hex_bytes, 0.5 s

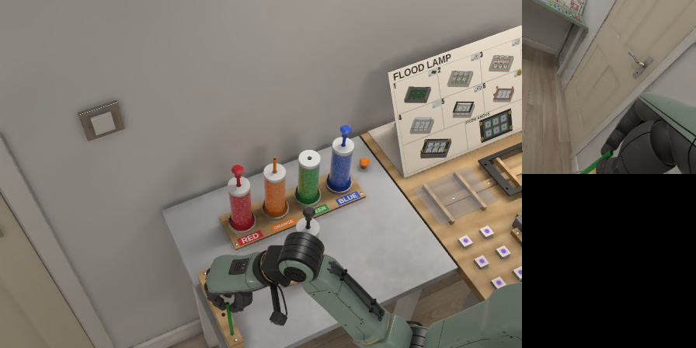R -94 1148 557, -8 100 2, -96 -8 26, 0, tips 19 45 149, 21 69 151, 8 52 90, -13 48 79. Camera 1339, -2 79 61, 100 2 0

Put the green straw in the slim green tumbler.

8048196C9800800800FEE8088447E480E7C07E880B8057AE8007FF7CA
